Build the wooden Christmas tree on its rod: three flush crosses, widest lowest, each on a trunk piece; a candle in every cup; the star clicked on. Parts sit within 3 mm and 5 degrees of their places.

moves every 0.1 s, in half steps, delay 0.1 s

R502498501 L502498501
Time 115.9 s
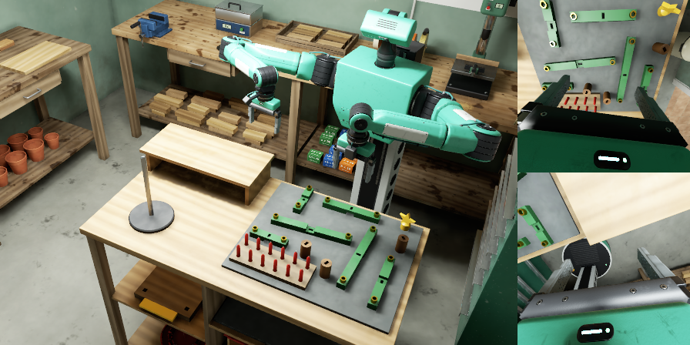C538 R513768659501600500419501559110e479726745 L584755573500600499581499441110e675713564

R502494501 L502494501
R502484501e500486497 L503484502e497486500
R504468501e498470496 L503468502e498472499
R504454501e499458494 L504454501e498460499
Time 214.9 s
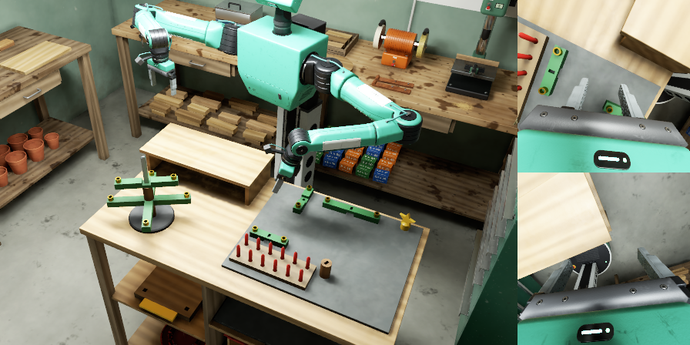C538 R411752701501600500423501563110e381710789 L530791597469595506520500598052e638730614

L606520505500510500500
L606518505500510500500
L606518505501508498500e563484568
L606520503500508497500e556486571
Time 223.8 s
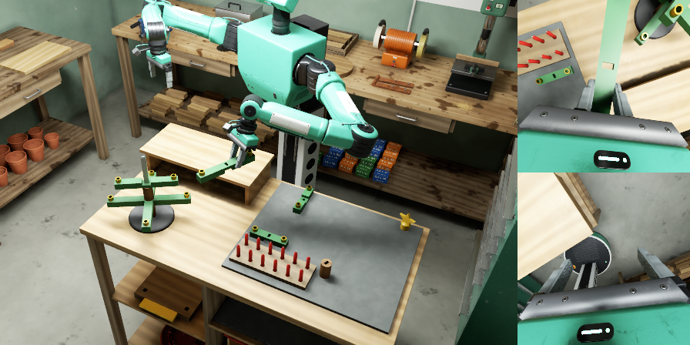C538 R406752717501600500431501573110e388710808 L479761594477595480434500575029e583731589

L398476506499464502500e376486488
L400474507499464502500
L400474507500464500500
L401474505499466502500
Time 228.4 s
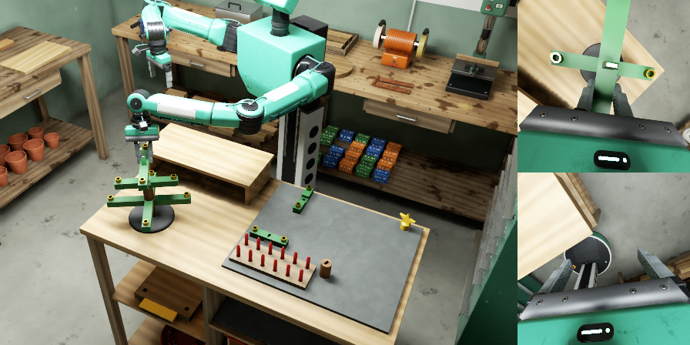C538 R406753718501600500431501573110e388711808 L408773601504595468401500488029e499729615

L504560501
L504544501
L504530501
L504522501
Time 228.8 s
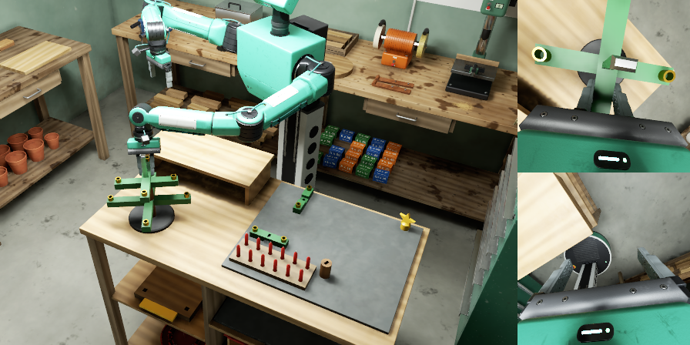C538 R406752718501600500431501573110e388711808 L408783601504595468401500488029e499735615

L504520501
L504512501
hold
hold
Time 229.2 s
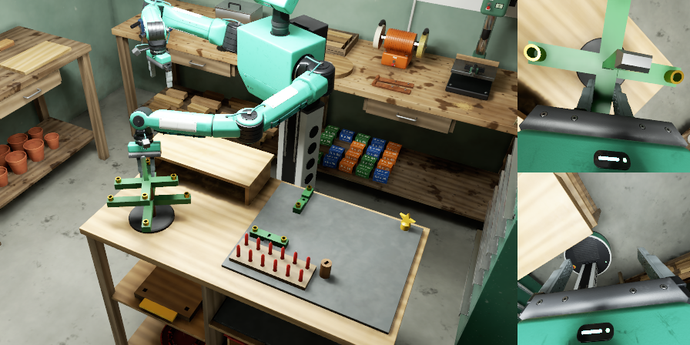C538 R406752718501600500431501573110e388711809 L408786601504594467401500488029e499736615

L504506501502500501531
hold
L504504501
hold
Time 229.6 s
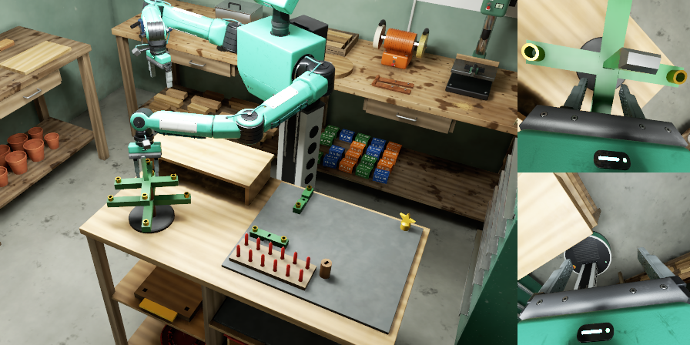C538 R406753718501600500431501573110e388711808 L408787601504595468401500488060e500736615

L503492502
L502472510
L502448517
L501430518
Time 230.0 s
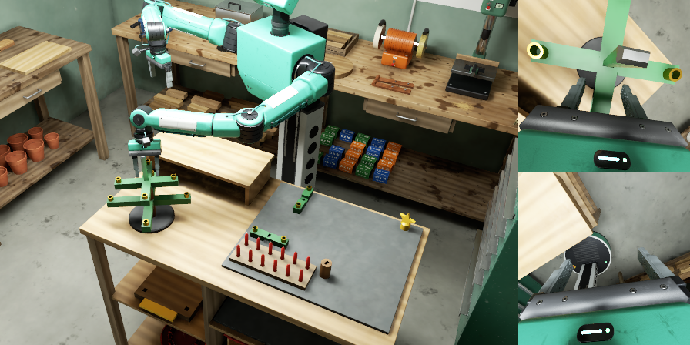C538 R406752718501600500431501573110e388711808 L408781603504595468401500488060e499734615

L502418517
L502406510
L508398499
L534410483498506499500
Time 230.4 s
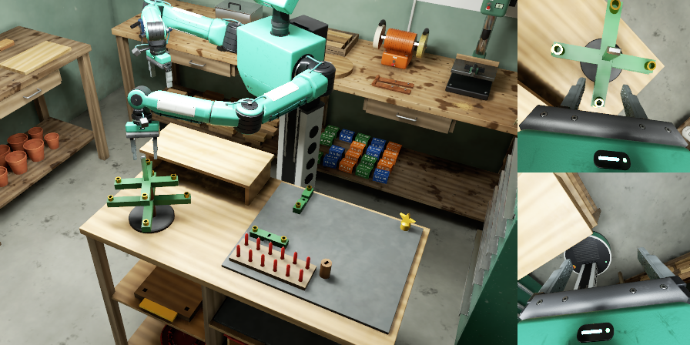C538 R406753718501600500431501573110e388711808 L409759605503595468401500489060e499723616

L561432469496512499500
L583470457496516499500e576478440
L594506453496518499500e597492434
L598524451494518501500
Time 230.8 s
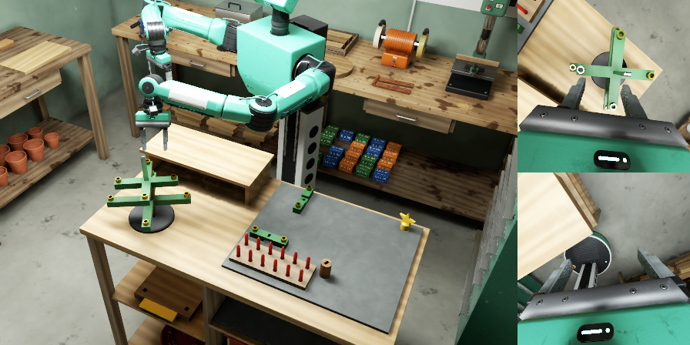C538 R406752718501600500431501573110e388711808 L424754596500593464400500499060e515718603

L596528451496518499500
L596528451496518499500
L594528453494520501500
L597526452494520501500
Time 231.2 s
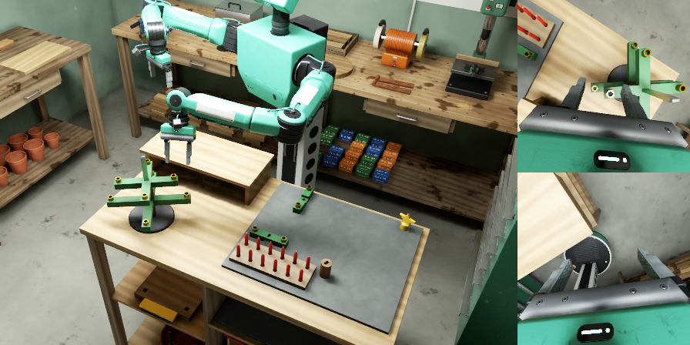C538 R406752718501600500431501573110e388711809 L447761584493591460401500516060e538723592

L597526452494518501500
L596526451494518501500
L594526453494518501500
L594526453494518501500
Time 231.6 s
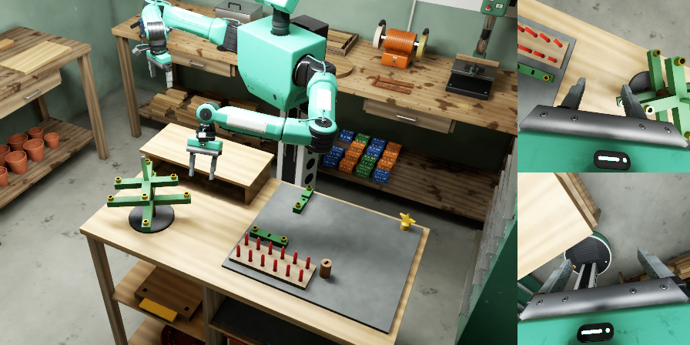C538 R406752717501600500431501573110e388711809 L465766575488590458404500528060e564727588

L594526453496518502500
L594524453495518503500
L593526454493520502500
L593526454493520502500
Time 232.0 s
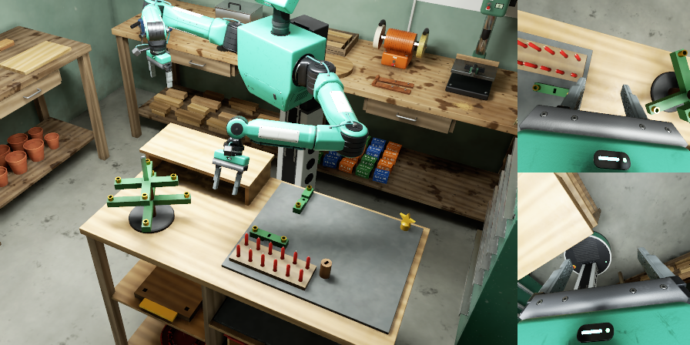C538 R406752717501600500431501573110e388711809 L485773564480588456409500541060e589730590

L593526454495518503500
L592524453495518503500
L594524453495518503500
L593524454495518503500
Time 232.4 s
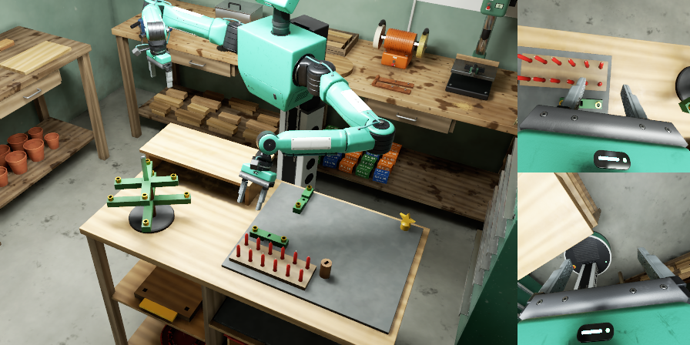C538 R406752717501600500431501573110e388711808 L508779552471585456417500555060e612731598

L592524456495518503500
L592524456495518503500
L593526454496518505500
L593526454496520505500
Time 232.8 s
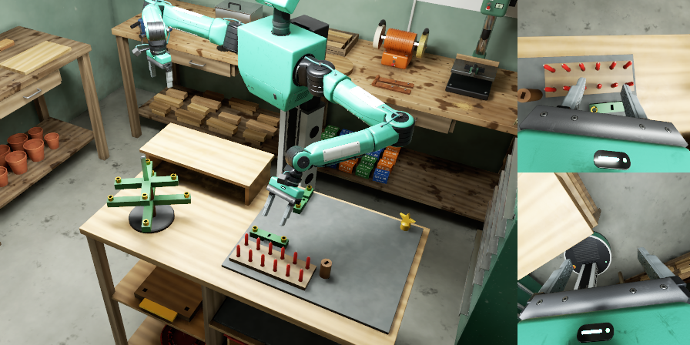C538 R406752717501600500431501573110e388711808 L525785544464583458424500565060e628729608

L593524454495520503500
L592524456493518505500
L592524456495518506500
L592522456496518505500
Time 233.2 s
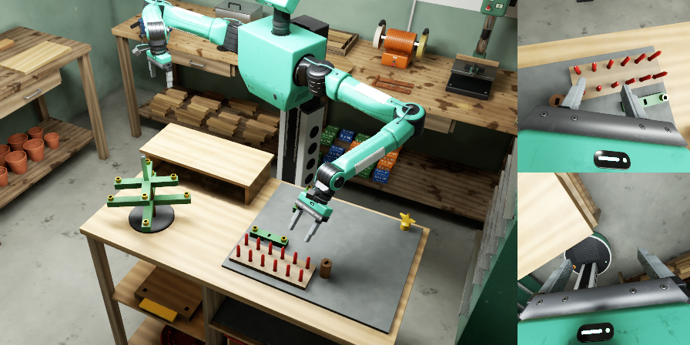C538 R406752717501600500431501573110e388711808 L546791533455580461435500576060e637726616

L591526457495518503500
L576536463495516503500
L557548474496512502500
L530552488
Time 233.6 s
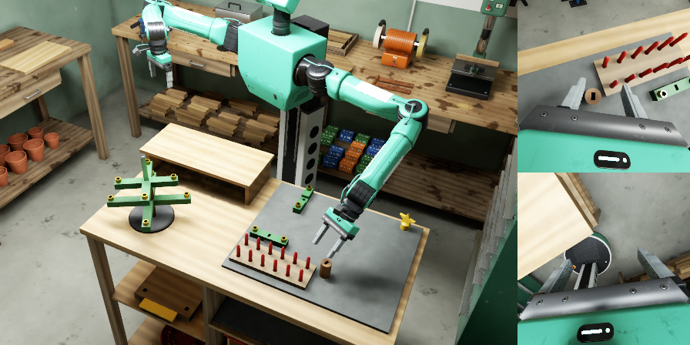C538 R406752717501600500431501573110e388711808 L563801525448578465444500583060e639726618

L508546499
L499526504
L500506503500500500500
hold
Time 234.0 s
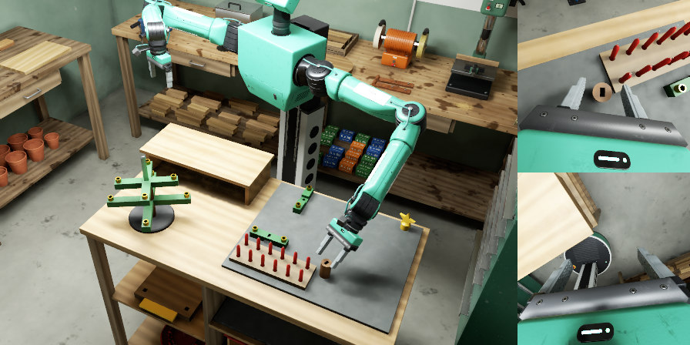C538 R406752717501600500431501573110e388711808 L563806524448578465444500583060e638726616

hold
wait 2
L498496503
L495494503
L495494503
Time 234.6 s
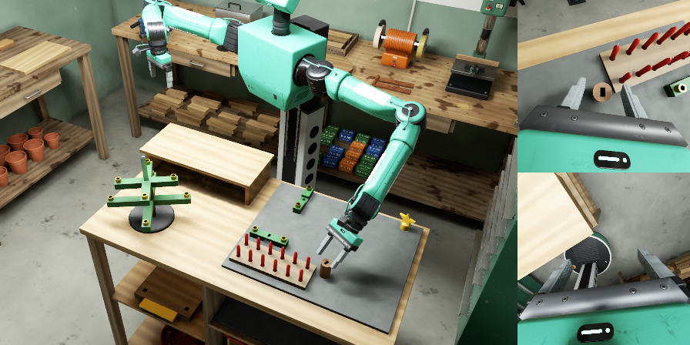C538 R406752717501600500431501573110e388711808 L563806524448578465444500583060e637727616

L498496503
hold
hold
L500516503
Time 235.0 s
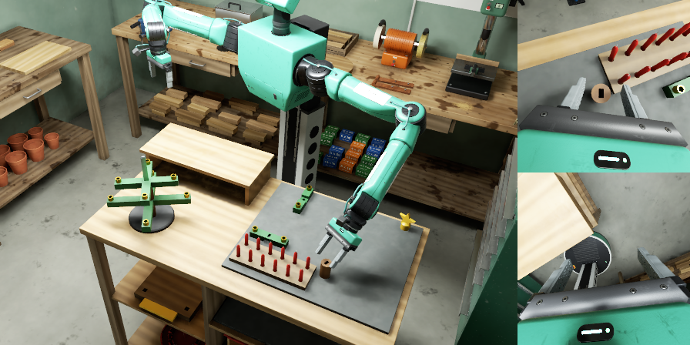C538 R406752717501600500431501573110e388711808 L562806525448578465444500583060e637727616

L499536502
L499544502
L500542500
L502532501
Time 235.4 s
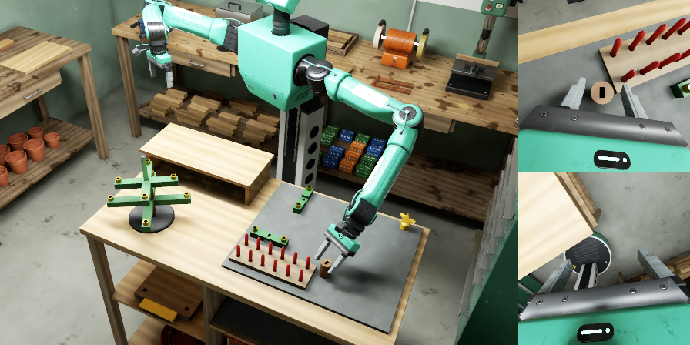C538 R406752717501600500431501573110e388711808 L562815524448578465445500583060e635728614

L500524503
L502512504
hold
hold
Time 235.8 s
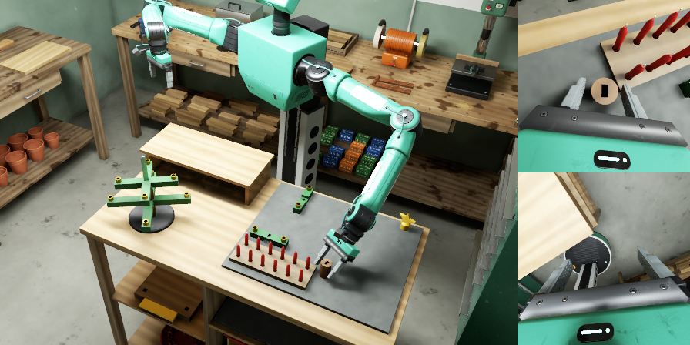C538 R406752717501600500431501573110e388711808 L562818524448578465445500583060e633729613

hold
L500496503500500500460
L500496503500500500460
L499496502500500500460
L499498502500500500465
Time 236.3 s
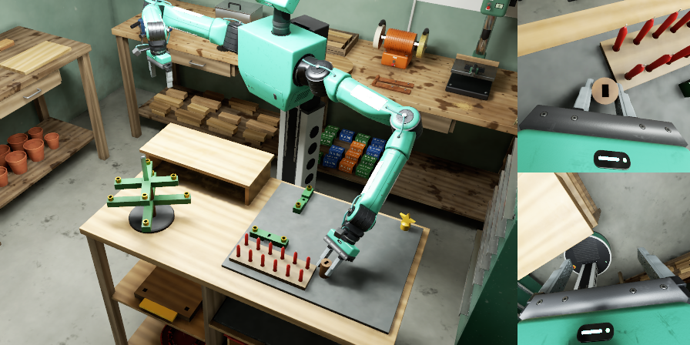C538 R406752717501600500431501573110e388711808 L562818524448578465445500583034e633729613

hold
L500498503
L500482503
L500454503
L500424503
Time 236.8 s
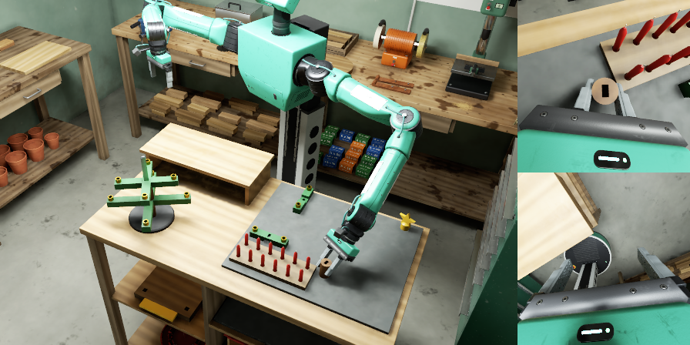C538 R406752717501600500431501573110e388711808 L562814524448578465444500583034e635728614

L499402504
L496390505500502500500
L489388507
L476394514499504502500
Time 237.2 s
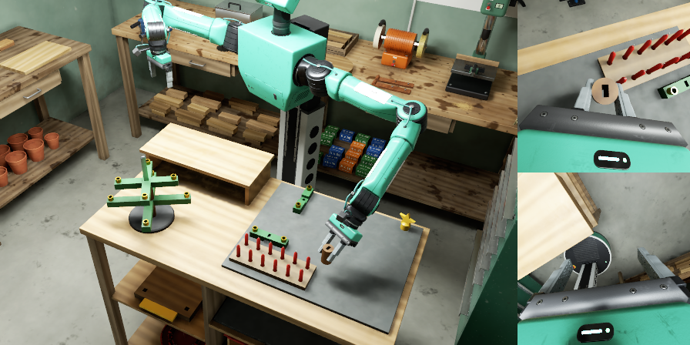C538 R406752717501600500431501573110e388711808 L561792525448578466445500583034e640725619

L456402523499506502500
L438416532500508500500
L421434542500510500500
L408452547500512500500
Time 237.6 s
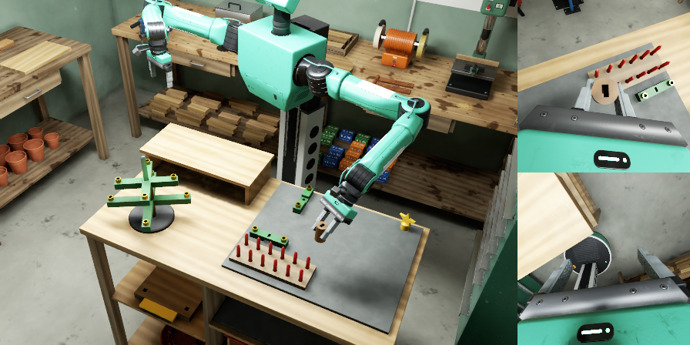C538 R406752717501600500431501573110e388711808 L551775530446578468449500586034e639724618

L403466551500512500500
L402472552502512501500
L402474552502512501500
L402474552500512500500
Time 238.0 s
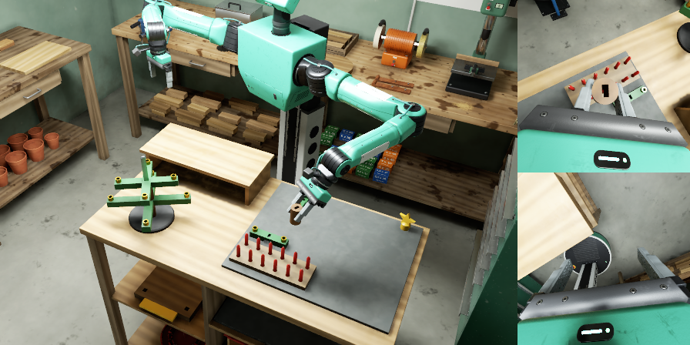C538 R406752717501600500431501573110e388711808 L530768540444578473456500590034e633727612

L401476554500512500500
L399476552499512502500e444512458
L400476551499512502500e441508458
L402476552500514500500
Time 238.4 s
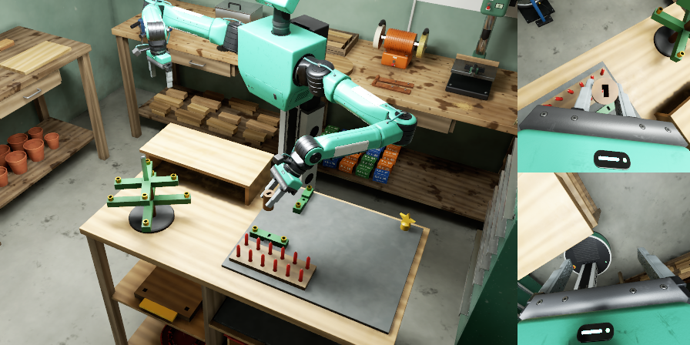C538 R406752717501600500431501573110e388711808 L508764551441578478465500594034e621730604

L402474552500514500500
L402476552500512500500
L402476552499512502500
L402476552499512502500
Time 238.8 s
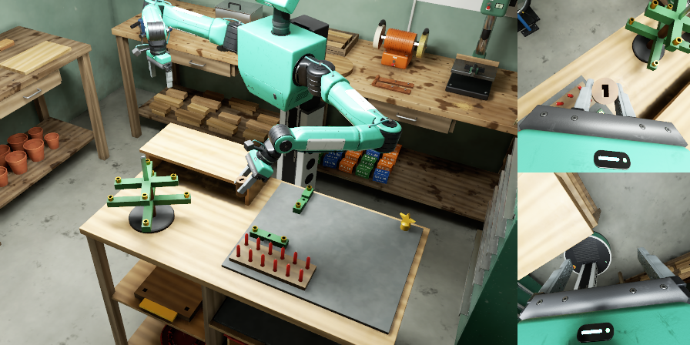C538 R406752717501600500431501573110e388711808 L486759561440578483474500597034e605732595

L405476552500512500500e411500470
L403474553500512500500e409492473
L403474551500512500500
L403474551500512500500
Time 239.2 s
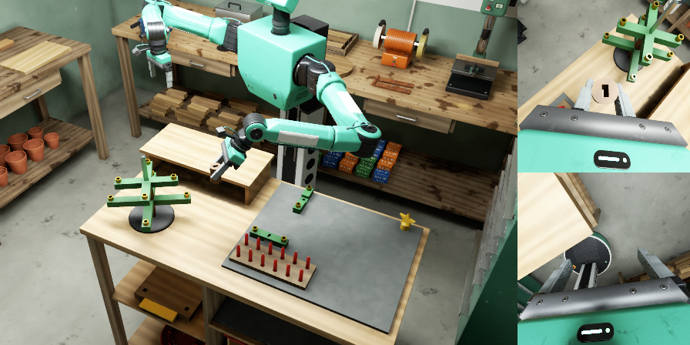C538 R406753717501600500431501573110e388711808 L464754572438578489483500599034e586731590

L402474552500512503500
L405478552499512502500
L403476551499512502500
L403476551500512500500
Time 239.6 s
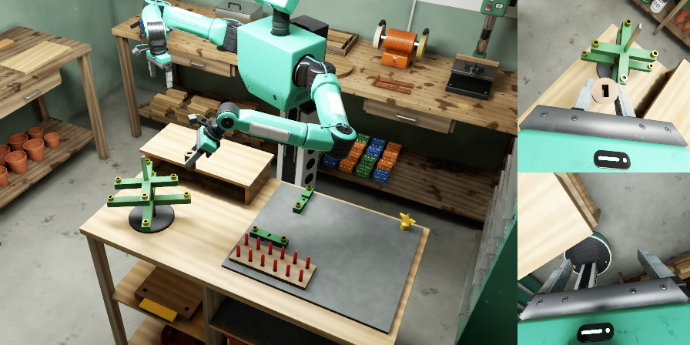C538 R406752717501600500431501573110e388711808 L440749584437578496493500600034e564730588

L406476550500510500500
L418478545499510502500e414484511
L440482534499508502500
L464488522
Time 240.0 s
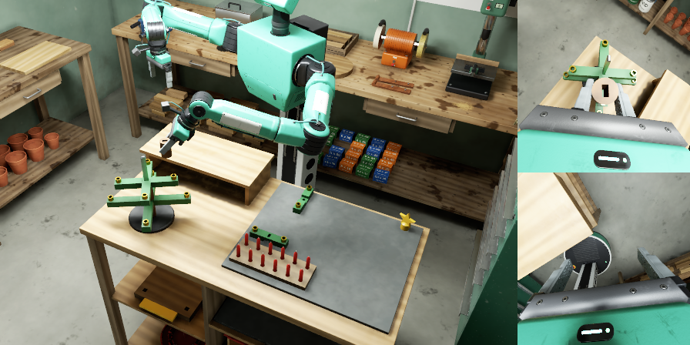C538 R406752718501600500431501573110e388711808 L422745593437578500501500600034e546727590

L487494510
hold
hold
hold
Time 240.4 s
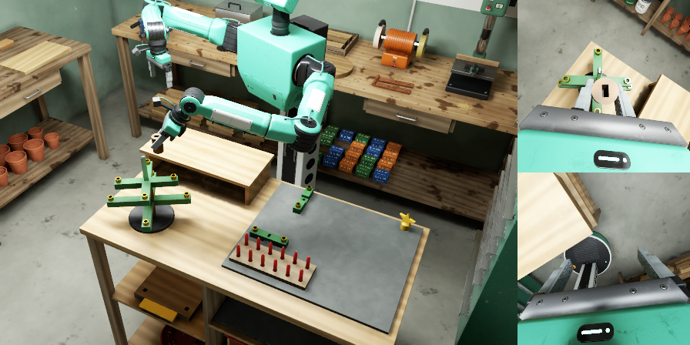C538 R406752718501600500431501573110e388711809 L420744594437578500501500600034e544726591

hold
hold
L507498501
hold
L506498499
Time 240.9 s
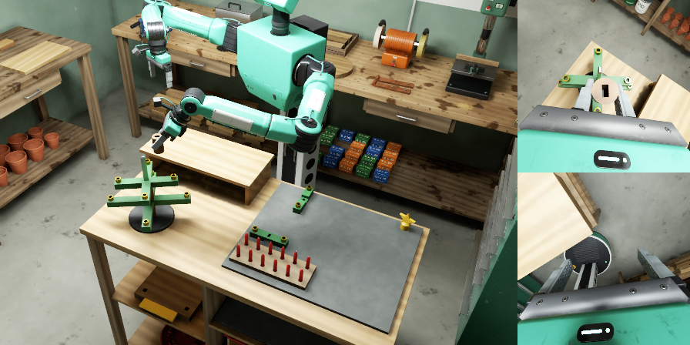C538 R406752718501600500431501573110e388711809 L420744594437578500501500600034e545726591

hold
hold
L480500499500504500500
L457502496
L445504495500504500500
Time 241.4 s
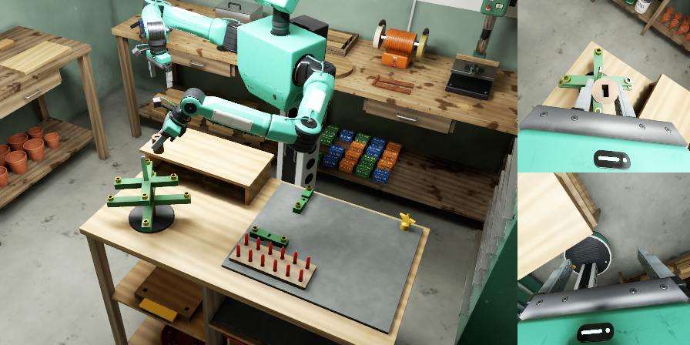C538 R406752718501600500431501573110e388711809 L417745594437578502503500600034e540727592

L447504493500504500500
L463512496499504502500
L481520498
L496522499
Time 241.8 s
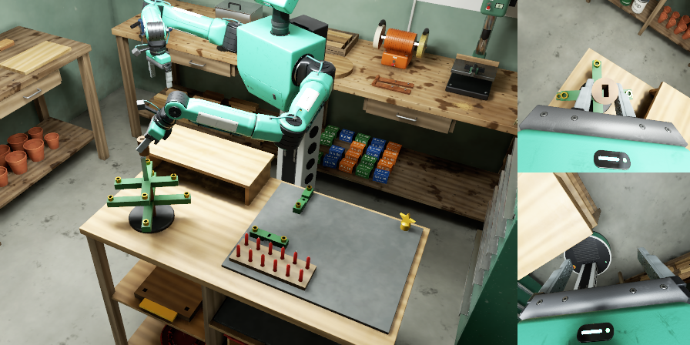C538 R406753718501600500431501573110e388711809 L406748593437578503506500600034e532728595

L500520500502500501500
L503514500
hold
hold
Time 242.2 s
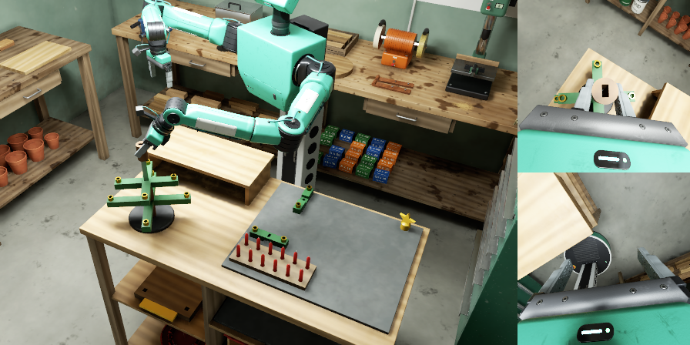C538 R406752718501600500431501573110e388711809 L406751592437578504506500600034e532730595

hold
hold
L504520501
L502546501
L502562501
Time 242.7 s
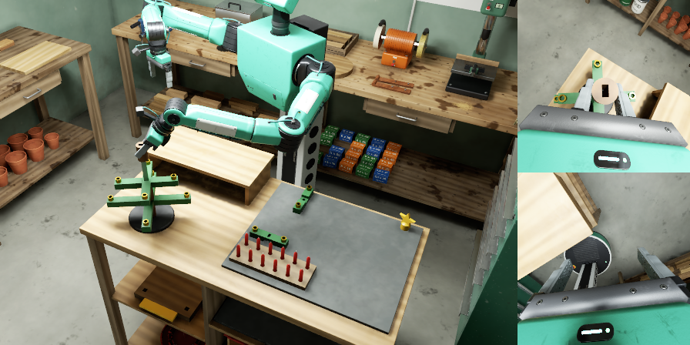C538 R406752718501600500431501573110e388711809 L406754592437578504506500600034e532732595

L503566500
L503560500
L504548501
L504536501
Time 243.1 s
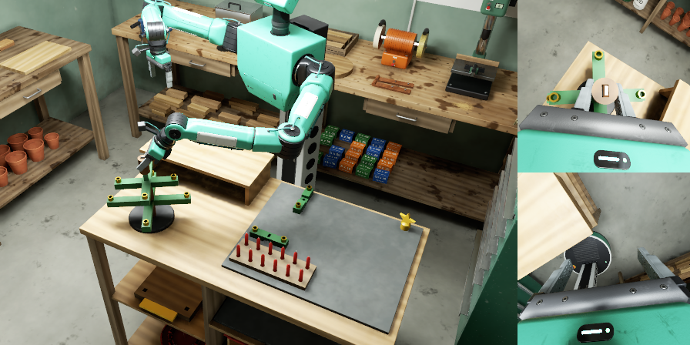C538 R406752718501600500431501573110e388711809 L406769592437578504506500600034e533739595

L503526500
L503522500
L503520500
L503512500
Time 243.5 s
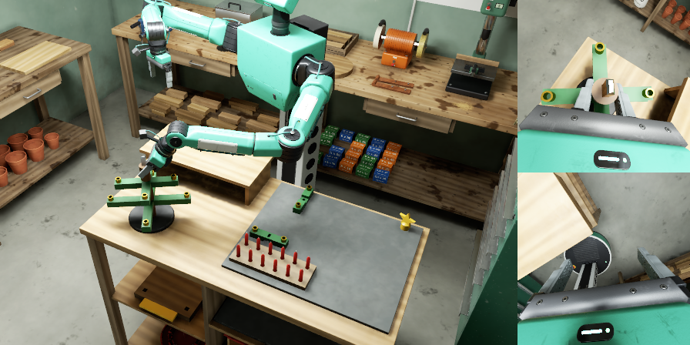C538 R406752718501600500431501573110e388711809 L406774592437578504506500600034e533741595

hold
hold
hold
L503502500500500500522
hold
